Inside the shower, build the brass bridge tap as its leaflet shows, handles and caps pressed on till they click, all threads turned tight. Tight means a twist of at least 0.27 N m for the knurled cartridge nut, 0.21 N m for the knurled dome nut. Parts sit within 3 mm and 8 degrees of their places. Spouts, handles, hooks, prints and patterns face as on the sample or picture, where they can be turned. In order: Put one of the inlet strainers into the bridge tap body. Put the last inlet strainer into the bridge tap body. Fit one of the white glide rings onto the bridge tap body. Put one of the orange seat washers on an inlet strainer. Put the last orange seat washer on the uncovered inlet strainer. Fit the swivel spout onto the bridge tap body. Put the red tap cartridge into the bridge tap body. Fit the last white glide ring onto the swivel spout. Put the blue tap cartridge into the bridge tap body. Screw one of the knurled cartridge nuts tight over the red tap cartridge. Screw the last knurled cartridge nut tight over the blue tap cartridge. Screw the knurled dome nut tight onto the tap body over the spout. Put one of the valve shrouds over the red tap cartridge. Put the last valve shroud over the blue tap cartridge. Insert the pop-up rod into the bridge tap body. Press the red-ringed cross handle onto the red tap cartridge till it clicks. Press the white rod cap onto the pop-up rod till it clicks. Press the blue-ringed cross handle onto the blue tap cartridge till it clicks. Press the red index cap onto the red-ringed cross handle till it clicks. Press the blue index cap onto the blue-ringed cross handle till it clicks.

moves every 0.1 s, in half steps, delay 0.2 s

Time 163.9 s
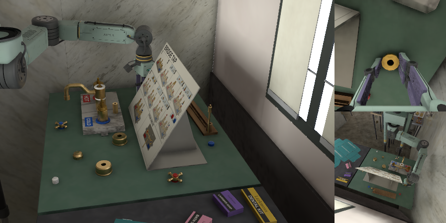C527 R480667616500600500450500587039e390599604

R500492500
R498482498500498500500
R490466496500486500500e490476500
R480454491498472500500e480468499
R467440483498458500500e464462498
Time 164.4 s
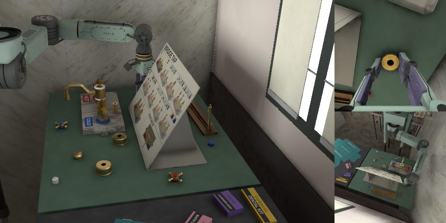C527 R479665616500600500449500586038e390599604

R453432472500448500500e450458496
R444428456500440500500e442452491
R445430442498438500500
R449436428498436500500
